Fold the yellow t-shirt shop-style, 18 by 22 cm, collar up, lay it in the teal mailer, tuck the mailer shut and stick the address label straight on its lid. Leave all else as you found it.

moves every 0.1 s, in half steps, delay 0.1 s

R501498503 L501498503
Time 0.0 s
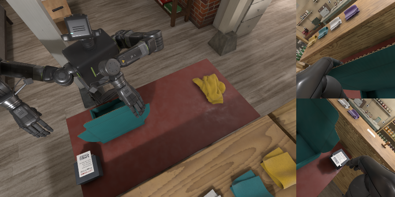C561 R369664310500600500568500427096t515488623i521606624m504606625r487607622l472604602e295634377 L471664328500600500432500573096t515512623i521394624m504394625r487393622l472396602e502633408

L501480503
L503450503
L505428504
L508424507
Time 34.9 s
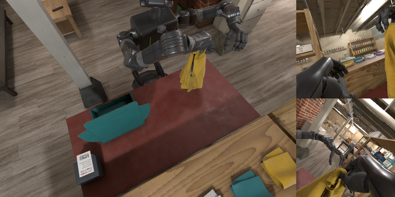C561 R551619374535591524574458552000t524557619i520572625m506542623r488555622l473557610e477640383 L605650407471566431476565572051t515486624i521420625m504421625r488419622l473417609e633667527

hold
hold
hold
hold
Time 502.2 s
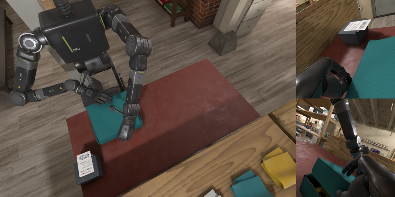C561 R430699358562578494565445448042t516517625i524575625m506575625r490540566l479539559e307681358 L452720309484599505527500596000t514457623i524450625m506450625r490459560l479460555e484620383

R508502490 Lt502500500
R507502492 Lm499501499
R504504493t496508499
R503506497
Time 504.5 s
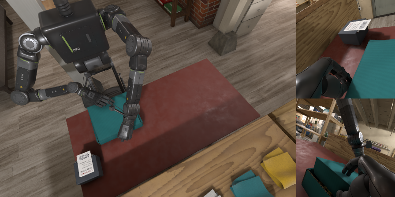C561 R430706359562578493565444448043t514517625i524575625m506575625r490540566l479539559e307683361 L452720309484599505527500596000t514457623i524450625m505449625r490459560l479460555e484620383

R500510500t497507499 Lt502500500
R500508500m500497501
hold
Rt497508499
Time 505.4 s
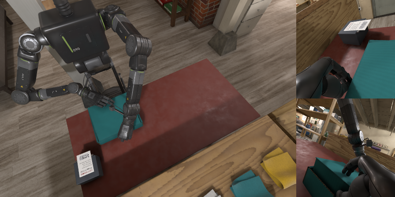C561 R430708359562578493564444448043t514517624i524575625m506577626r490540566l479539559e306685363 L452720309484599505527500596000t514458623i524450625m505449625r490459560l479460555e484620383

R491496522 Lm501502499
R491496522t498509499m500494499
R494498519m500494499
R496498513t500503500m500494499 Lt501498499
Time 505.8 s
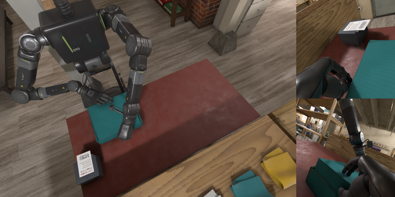C561 R428707363562578493565444448034t513526623i524575625m506575626r490540566l479539559e305685365 L452720309484599505527500596000t515459623i524450625m506450625r490459560l479460555e484620383

Rt501497501
Rt502493501
Rt502493501 Lt501498500
hold
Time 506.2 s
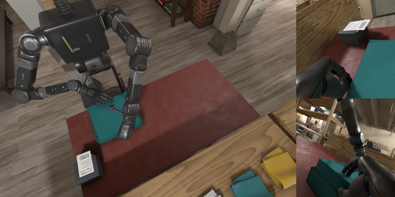C561 R428707363562578493565444448038t514521624i524575625m506574626r490540566l479539559e305685365 L452721309484599505527500596000t515459623i524450625m506450625r490459560l479460555e484620383

R500502506
R499504510
R496506513t500499500m501496498
R496506513
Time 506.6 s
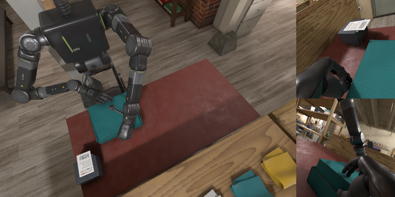C561 R428707364562578493565444448039t515520624i524575625m506574625r490540566l479539559e304685366 L452721309484599505527500596000t516459624i524450625m506450625r490459560l479460555e484620383

R496508511
R499510510
R499512508m500497500
R500512506
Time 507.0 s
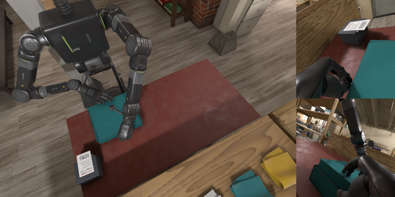C561 R427709366562578493565444448040t515519624i524575625m507574624r490540566l479539559e304686367 L452720309484599505527500596000t516459624i524450625m506450625r490459560l479460555e484620383

R499514504m499498500
R501514504m499498500
R501514503
R501514503
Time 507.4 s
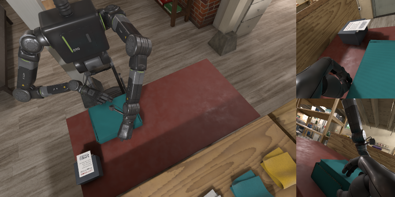C561 R427712366562578493565444448040t515519624i524575625m506573625r490540566l479539559e303687369 L452720309484599505527500596000t516459624i524450625m506450625r490459560l479460555e484620383

R500514500m500499500
R500512500
R500510500
R501510503e501500496
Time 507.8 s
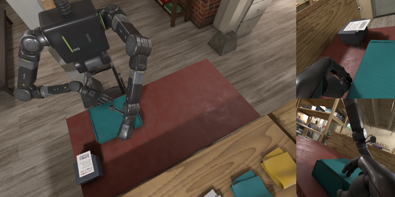C561 R427714366562578493565444448040t515519624i524575625m506574625r490540566l479539559e303688370 L452720309484599505527500596000t516459624i524450625m506450625r490459560l479460555e484620383

R501510503m499500500e501500496
Rm499500501e501500496
hold
Rm500500501
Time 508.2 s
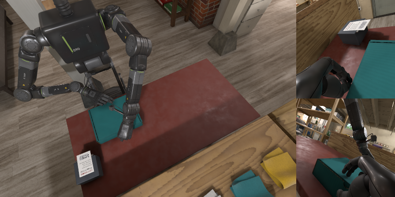C561 R427715366562578493565444448040t515519624i524575625m506574625r490540566l479539559e303688370 L452720309484599505527500596000t516459624i524450625m506450625r490459560l479460555e484620383

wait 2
R502502501
R502504501
R502506501
R502506501
Rm500501500
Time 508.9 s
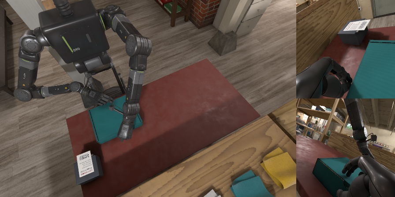C561 R427716366562578493565444448040t515519624i524575625m506574625r490540566l479539559e303688370 L452720309484599505527500596000t516459624i524450625m506450625r490459560l479460555e484620383

hold
R502502501
hold
hold
R497478501
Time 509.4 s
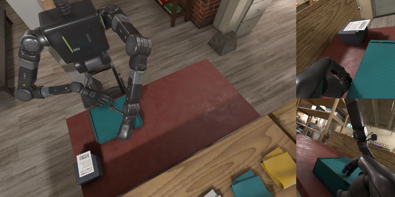C561 R427716366562578493565444448041t515519624i524575625m506575625r490540566l479539559e303688370 L452720309484599505527500596000t516459624i524450625m506450625r490459560l479460555e484620383

R492456499m500499501
R482442492498502499500
R468448483496504499500m500499500
R454456472494506498500
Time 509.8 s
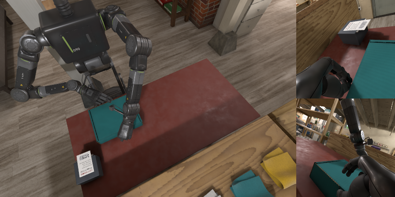C561 R424708364562578492564444448040t515519624i524575625m506574626r490540566l479539559e300684368 L452720309484599505527500596000t516459624i524450625m506450625r490459560l479460555e484620383

R445462463494508498500
R440472457492510498500
R442480454491512495500e445452514
R443490450489514494500
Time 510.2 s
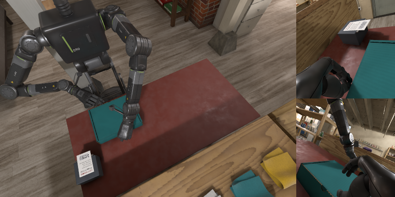C561 R412702356563576484560440447040t515519624i524575625m506574626r490540566l479539559e289675369 L452720309484599505527500596000t516459624i524450625m506450625r490459560l479460555e484620383

R445492442489516494500
R446494434489518496500
R450494429487518496500
R453496426487520494500
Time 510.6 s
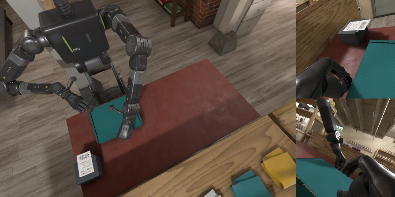C561 R402701343563573472552434445040t515519624i524575625m506574626r490540566l479539559e282668373 L452720309484599505527500596000t516459624i524450625m506450625r490459560l479460555e484620383

R458498427487520494500e486486510
R462504424485522493500
R467508422483524494500
R474516420484524492500
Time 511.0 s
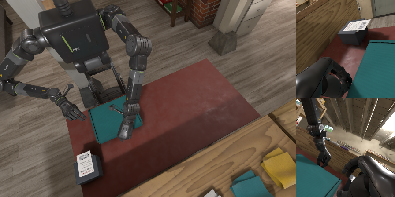C561 R395701329561567459542428445040t515519624i524575625m506574626r490540566l479539559e280666374 L452720309484599505527500596000t516459624i524450625m506450625r490459560l479460555e484620383

R478518419485524493500
R485522424485522493500
R493522426485522495500e535546501
R503522432487520496500e542546495
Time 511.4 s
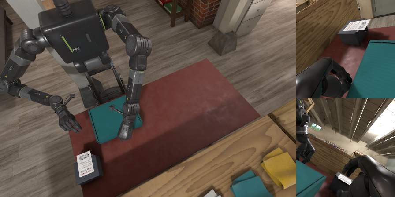C561 R390706311556559442529420447040t515519624i524575625m506574626r490540566l479539559e285675377 L452720309484599505527500596000t516459624i524450625m506450625r490459560l479460555e484620383

R510520436489516496500
R515518440493512496500
R519518441494510498500
R522520444494508498500
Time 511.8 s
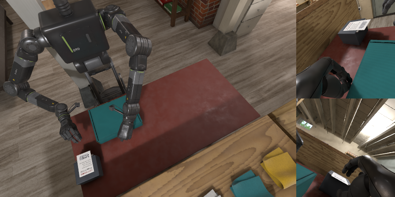C561 R393710299552554434523417450040t515519624i524575625m506574626r490540566l479539559e294683375 L452720309484599505527500596000t516459624i524450625m506450625r490459560l479460555e484620383

R523518449494506498500
R515512467
hold
hold
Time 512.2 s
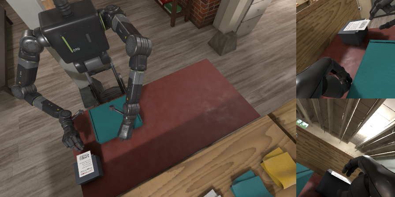C561 R396713291551552432521415451040t515519624i524575625m506574626r490540566l479539559e300687373 L452721309484599505527500596000t516459624i524450625m506450625r490459560l479460555e484620383

hold
hold
hold
hold
R503496505
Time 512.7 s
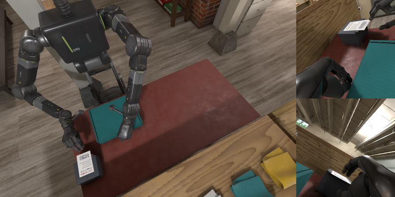C561 R395713291551552432521415451040t515519624i524575625m506574626r490540566l479539559e300687373 L452720309484599505527500596000t516459624i524450625m506450625r490459560l479460555e484620383

hold
hold
hold
R504498493t500502500i500499500m500497499
R510498482t500505500i500496500m500494499
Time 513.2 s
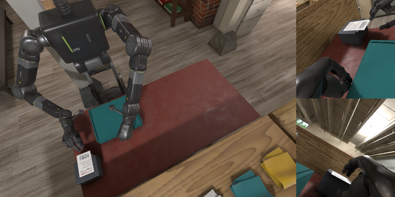C561 R396712292551552431521415451040t515519624i524575625m506574626r490540566l479539559e300687373 L452720309484599505527500596000t516459624i524450625m506450625r490459560l479460555e484619383

R513498475m500495500
R513498473t500504500i500496500m500496500
R514498471t500504500i500496500m500497500
R514498471t500504500m500497500
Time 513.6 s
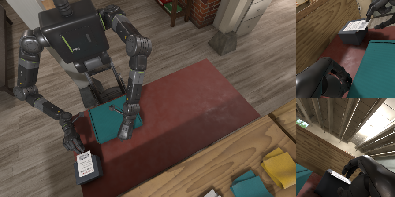C561 R398713286551552431521415451030t515524624i524570625m506568625r490540566l479539559e304688370 L452721309484599505527500596000t516459624i524450625m506450625r490459560l479460555e484620383

R513498473i500496500
R512498477t501507499m500497500
R507498485t500501500i500499500m500500501
Rt500505499i500499500m500497499
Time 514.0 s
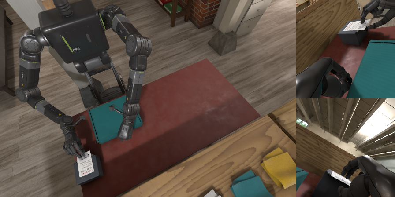C561 R400713281551552432521415451021t515529624i524566625m506565625r490540566l479539559e308689367 L452720309484599505527500596000t516459624i524450625m506450625r490459560l479460555e484619383

Rt500498500m500501500
hold
Rt500497501
Rt500503500i500496500m500496500
Rt500504500
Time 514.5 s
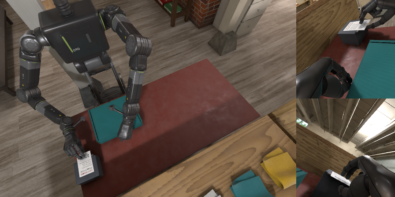C561 R400713280551552431521415451021t515529624i524565625m506565625r490540566l479539559e308689367 L452720309484599505527500596000t516459624i524450625m506450625r490459560l479460555e484619383

Rt500505500m500495500
Ri500496500m500495500
Rt500503500i500496500m500496500
Rt500504500m500495500
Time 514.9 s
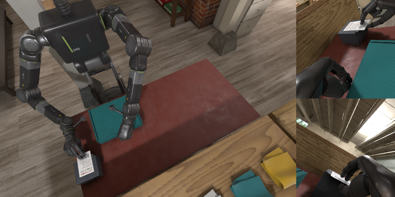C561 R400713280551552431521415451011t515533624i524560625m506559625r490540566l479539559e308689367 L452720309484599505527500596000t516459624i524450625m506450625r490459560l479460555e484619383

Ri500496500m500495500
Rt500504500i500496500m500495500
Rt500504500i500496500m500500499
Rt500505500i500496500m500500499
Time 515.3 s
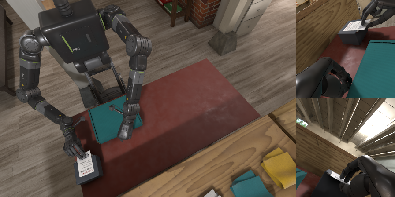C561 R400713281551552431521415451004t515536625i524555625m506556626r490540566l479539559e308689367 L452720309484599505527500596000t516459624i524450625m506450625r490459560l479460555e484619383

Rt500505500i500496500
Rt500503499i499499500m500497500
Rt501508497i499497498m500494498r500501498l500500498
Rt501513494i498495497m499492497r500500497
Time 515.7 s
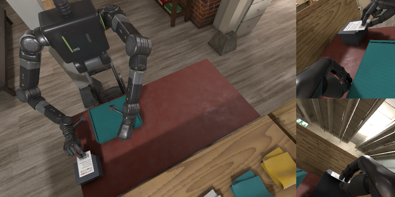C561 R400713281551552431521415451002t515538625i524554626m507556626r490540566l479539559e308689367 L452720309484599505527500596000t516459624i524450625m506450625r490459560l479460555e484620383

Rt501513494i499494497l501500497
Rt501511496m499492496r500500497
Rt501510497r500500497l501501498
Ri498494498l500500498
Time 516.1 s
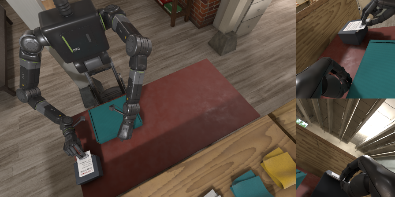C561 R400712280551552431520415452000t515541623i524553625m506555625r490540562l479540556e308689367 L452720309484599505527500596000t516459624i524450625m506450625r490459560l479460555e484620383

Rr500500497l500500498
Rl500500498
Rr500501497l500501498
R499500502
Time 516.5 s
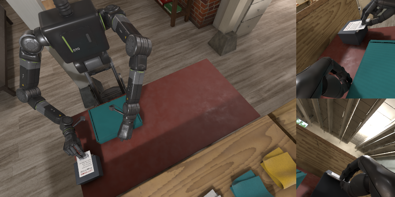C561 R400712280551552431520415452000t515541623i523553625m506555625r490540559l479540554e308689367 L452720309484599505527500596000t516459624i524450625m506450625r490459560l479460555e484620383

R499496502r500501498l500501498
R499490502
R499486502
R499482502r500501499l500501499
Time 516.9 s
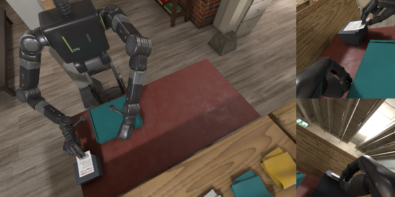C561 R400711280551552431521415451000t515541623i523553625m506554625r490541557l478541552e307688367 L452721309484599505527500596000t516459624i524450625m506450625r490459560l479460555e484620383

R499480502
R501476503
R501476503i499493497m500494498r499502499
R501474503e494492492
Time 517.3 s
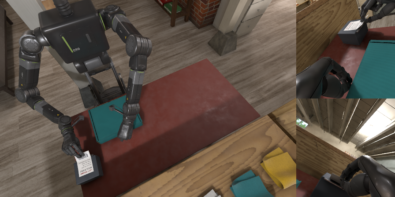C561 R400708280551552432521415451000t515542623i523553625m506553624r490542556l478542551e306688367 L452720309484599505527500596000t516459624i524450625m506450625r490459560l479460555e484619383

R502476501e492490491
R502478501
R501478503
R499478502
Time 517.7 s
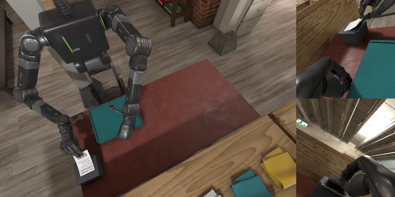C561 R400704280551552432521415451000t515541623i524552624m507553625r490543556l478542551e305686366 L452720309484599505527500596000t516459624i524450625m506450625r490459560l479460555e484619383

R499480502
R501482503
hold
R501492503
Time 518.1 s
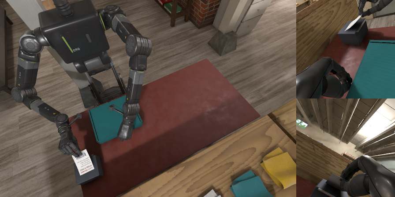C561 R400701280551552432521415451000t515541623i524552624m507553625r490543556l478542551e304685365 L452720309484599505527500596000t516459624i524450625m506450625r490459560l479460555e484619383

hold
hold
hold
R498476508 L505484497
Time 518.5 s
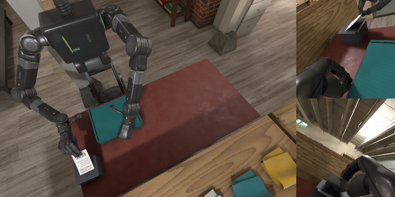C561 R400701280551552431521415451000t515541623i524552624m507553625r490543556l478542551e304685365 L452720309484599505527500596000t516459624i524450625m506450625r490459560l479460555e484619383

R495456515 L509470492e507488504
R493450523 L511460493499502502500
R494464530 L508462501499504502500
R494476538 L508462507497508501500
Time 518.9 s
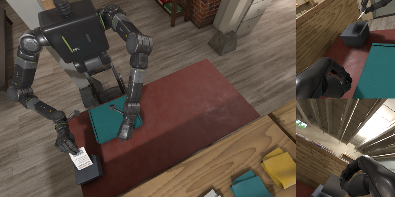C561 R399693283551552431521415451000t515541623i524552624m507553625r490543556l478542551e300681365 L453715308483598505528500596000t516459624i524450625m506450625r490459560l479460555e486617385

R493480548 L507462511495512503500
R493484559 L508462515495516503500
R496488570e472490516 L506464519494518504500
R498490577500498500500 L504470520495518503500
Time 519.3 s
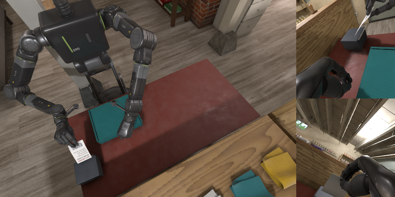C561 R398691292551552431521415451000t515541623i524552624m507553625r490543556l478542551e296680367 L454709309483598504535503593000t516459624i524450625m506450625r490459560l479460555e490615388

R502492578 L502478520494516504500
R507494576 L496484518494518504500
R512496571 L494488517496518505500
R519496569500498500500 L494492519497518503500
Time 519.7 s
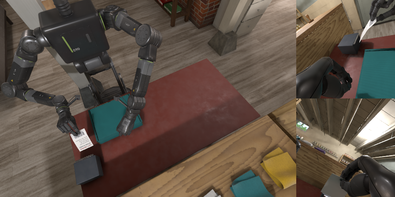C561 R398690308551552432521415451000t515541623i524552624m507553625r490543556l478542551e292680372 L454705313480598502547508588000t516459624i524450625m506450625r490459560l479460555e497616393

R526498569 L494492519495518503500
R534500570500498500500e518526516 L493494521494518504500
R540502570500498500500 L491492520494516504500
R545500567 L492494518495516503500
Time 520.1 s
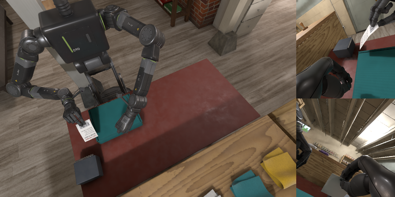C561 R404690321552552432522415451000t515541623i524552624m507553625r490543556l478542551e295685376 L452704316478598501557512581000t516459624i524450625m506450625r490459560l479460555e501619396

R548502564500498500500 L492494518495516503500
R550502559 L491496520495514503500
R550504554500496500500 L491496520497514503500
R550504548e544534512 L492496518497512503500
